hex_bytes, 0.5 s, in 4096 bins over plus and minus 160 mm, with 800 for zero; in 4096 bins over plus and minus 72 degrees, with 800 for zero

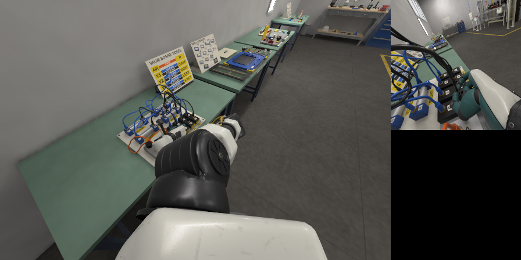R -115 596 546, -30 54 79, 93 -1 36, 0, tips 19 41 103, 20 57 105, 7 45 63, -10 43 56, -22 42 51. Base. Head -85 49. Camera 680, 0 75 66, 100 0 0

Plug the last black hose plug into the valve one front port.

8BD7C47CD80681D7EEFF7800800800800800800800800800800800800800800800800800800800800
